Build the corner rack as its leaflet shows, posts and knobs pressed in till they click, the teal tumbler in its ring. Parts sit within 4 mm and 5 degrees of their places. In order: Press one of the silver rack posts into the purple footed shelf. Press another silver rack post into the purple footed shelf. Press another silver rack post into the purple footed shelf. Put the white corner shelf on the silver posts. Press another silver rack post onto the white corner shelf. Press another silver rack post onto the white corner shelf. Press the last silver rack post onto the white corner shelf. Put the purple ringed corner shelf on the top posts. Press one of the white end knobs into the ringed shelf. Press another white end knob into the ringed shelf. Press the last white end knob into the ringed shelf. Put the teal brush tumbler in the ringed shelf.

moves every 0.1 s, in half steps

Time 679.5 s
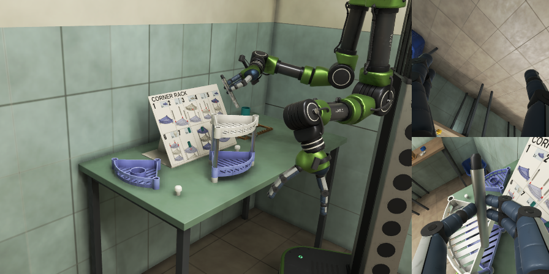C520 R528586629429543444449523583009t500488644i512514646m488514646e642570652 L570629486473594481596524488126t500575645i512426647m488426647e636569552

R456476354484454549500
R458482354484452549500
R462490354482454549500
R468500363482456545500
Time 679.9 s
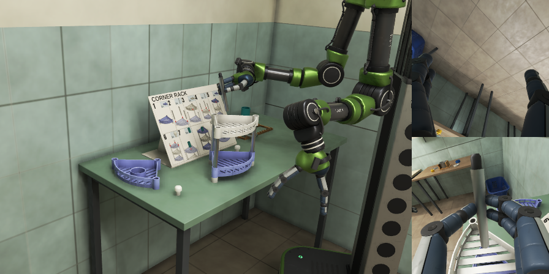C520 R521582605437520425425512565009t500488644i512514646m488514646e629569652 L570629486473594481596524488126t500575645i512426647m488426647e636569552

R477514376482462541500
R486530404485472531500
R494540435490480521500
R501532464
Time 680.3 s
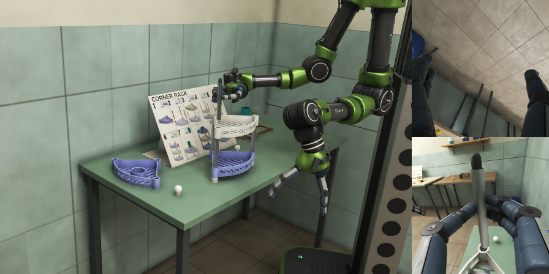C520 R518585588450502414414502550009t500488644i512514646m488514646e615565649 L570629486474595481596524488126t500575645i512426647m488426647e636569552

R503518484
hold
Rt500521490m500479490
hold
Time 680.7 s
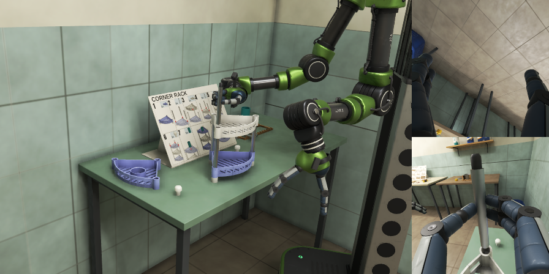C520 R518588586452500412412500548009t500488644i512514646m488514646e613564648 L570629486473594481596525488126t500575645i512426647m488426647e636569552

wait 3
R502500502
hold
hold
R502498502
hold
hold
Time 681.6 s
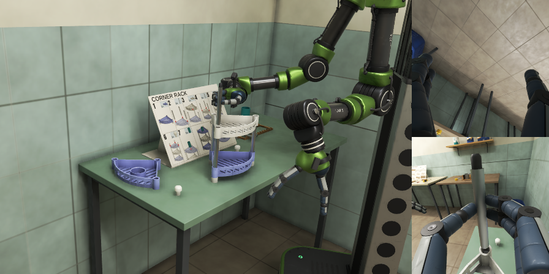C520 R518588586452501413413500548009t500487645i512514646m488514646e613564649 L570629486473594481596524488126t500575645i512426647m488426647e636569552

R502502502498500502500
R504506504
R504510504496500502500
R504512504496500502500
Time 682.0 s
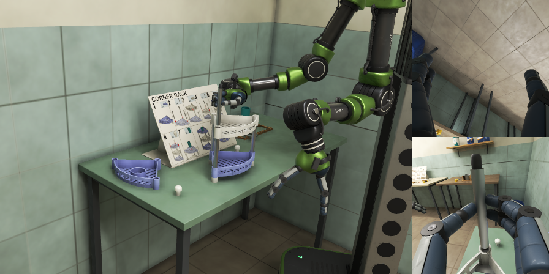C520 R518589586452499413412500548009t500487645i512514646m488514646e612564649 L570629486473594481596524488126t500575645i512426647m488426647e636569552

R504512502
R502514502
R502512500
R502514500
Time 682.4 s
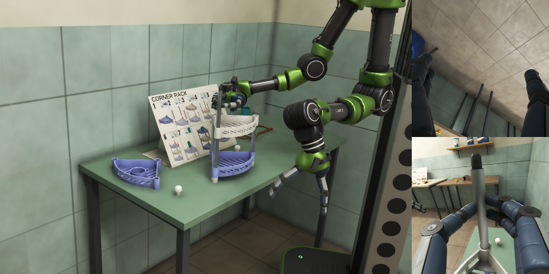C520 R518591587452498413412500548009t500487645i512514646m488514646e611563649 L570629486473594481596524488126t500575645i512426647m488426647e636569552

R502512500
R502512500
R502512500
R502512500t500521490i500479490
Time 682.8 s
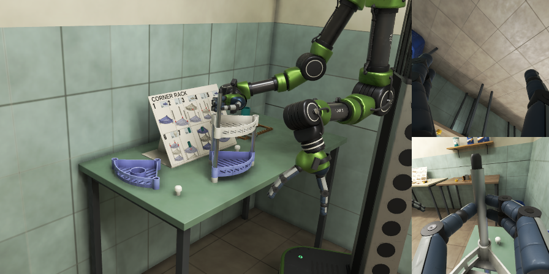C520 R518593587452498413412500548009t500487645i512514646m488514646e610563648 L570629486473594481596524488126t500575645i512426647m488426647e636569552

R504514502
R504514502
R502514502
R502512500
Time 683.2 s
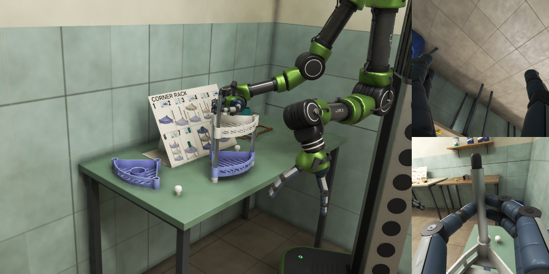C520 R518595587452497413412500548009t500487645i512514646m488514646e609562648 L570629486473594481596525488126t500575645i512426647m488426647e636569552

R502516500
hold
hold
hold
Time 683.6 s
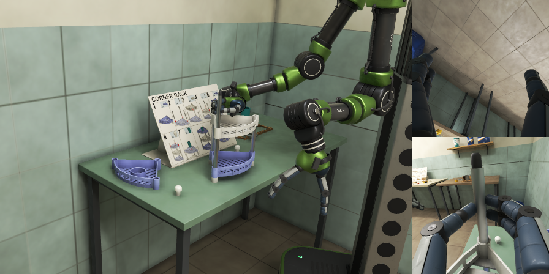C520 R518596586452497412412500548009t500487645i512514646m488514646e608562648 L570629486473594481596525488126t500575645i512426647m488426647e636569552

hold
R504508502t500516493i500484493m500485493
R504506502500500500500t500506498i500495498m500495498
R504502500t500499500i500501500m500501500
R502500500t500498500i500502500m500502500
Rt500497500i500503500m500503500
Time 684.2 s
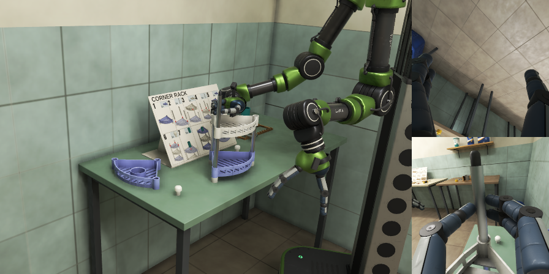C520 R518596587452497412412500548014t500484645i512516646m488516646e608562648 L570629486473595481596524488126t500575645i512426647m488426647e636569552

R502494500t500497500i500504500m500503500
R504494502i500502500
R507496509m500501500
R517496532t500498500i500501500m500501500
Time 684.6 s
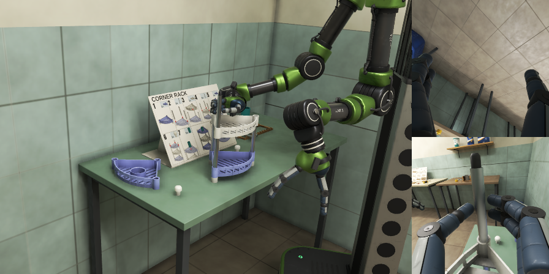C520 R518596587452497412412500548019t500482645i512518646m488518646e609562649 L570629486473594481596525488126t500575645i512426647m488426647e636569552

R529494557500502498500t500498500
R539492586501506492500m500501500
R543492606504512482500
R542498618509520469500t500499500
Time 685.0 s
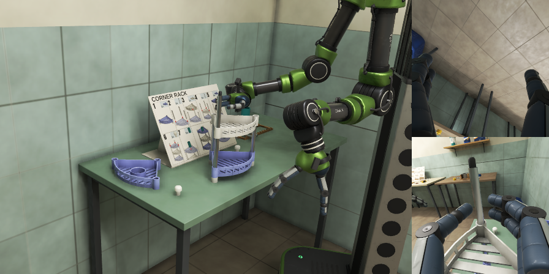C520 R524595600448501414414504552022t500480645i512519646m488519646e617565652 L570629486473595481596524488126t500575645i512426647m488426647e636569552

R540506622510528459500
R536516620510534453500
R534522617510536449500
R534526617511538447500
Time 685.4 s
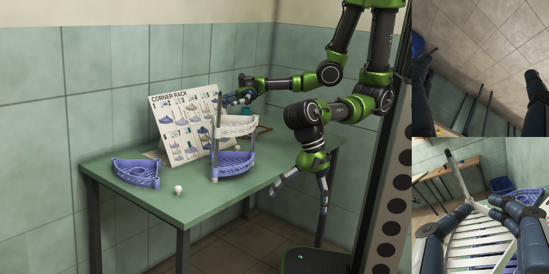C520 R529598619437521425428521566022t500479645i512519646m488519646e632569654 L570628486473594481596525488126t500575645i512426647m488426647e636569552

R536530620509540447500
R538534622508542449500
R537538626508542449500
R537542630510542449500
